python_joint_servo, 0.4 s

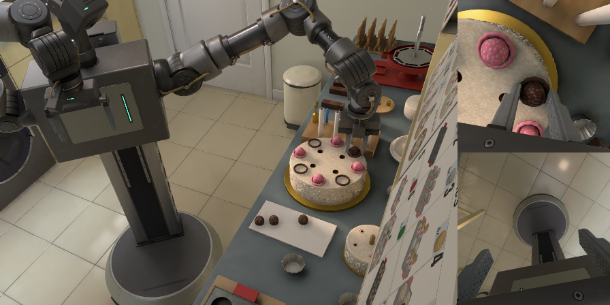R joints 155 5 -100 110 -54 58 -150, 317 0 1201, 0 0 -100, 0 -100 0, 110. L joints -7 114 -19 88 -65 25 65, 327 709 942, 0 0 -100, 43 90 0, 33. Torso joints 673. Base. Camera 1135 226 1758, -74 10 -66, 22 97 -10
right.servo_j([2.702, 0.080, -1.753, 1.926, -0.935, 1.004, -2.624])
right.gripper.move(0.110)
left.servo_j([-0.118, 1.990, -0.332, 1.532, -1.126, 0.434, 1.139])
left.gripper.move(0.033)
torso.move(0.673)
base.move(0.000, 0.000, 0.000)

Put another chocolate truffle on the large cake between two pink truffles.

right.servo_j([2.701, 0.082, -1.753, 1.927, -0.935, 1.004, -2.624])
left.servo_j([-0.084, 2.063, -0.306, 1.564, -1.174, 0.495, 1.137])
